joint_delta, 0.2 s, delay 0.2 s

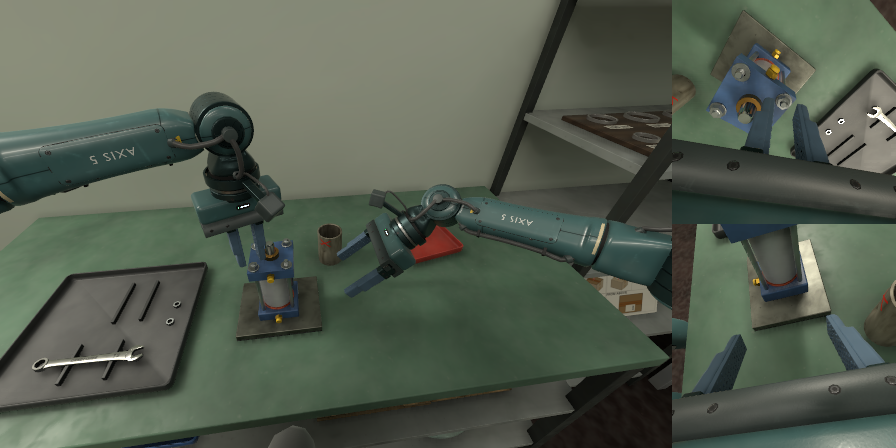R joints 73 46 -85 91 -58 53 -63, 492 -84 94, -1 77 -64, 100 0 -1, 85. L joints 97 26 -90 93 -83 94 -89, 469 81 179, 0 2 -100, -41 91 2, 21. Torso joints 409. Base. Camera 115 -11 500, 79 -10 -61, -13 -99 0

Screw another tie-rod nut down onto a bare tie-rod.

L533568509514525528737500 B500500500
